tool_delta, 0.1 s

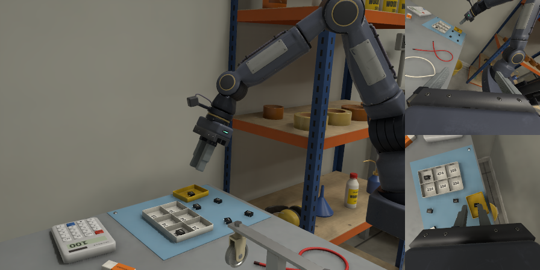R -5 322 938, -38 90 -21, -48 0 88, 24. L 472 194 526, -48 40 78, 67 -40 62, 110. Camera 414, 1 25 97, 100 -2 0

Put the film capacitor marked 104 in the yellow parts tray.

R501486470500500500540 L500500500500500500500
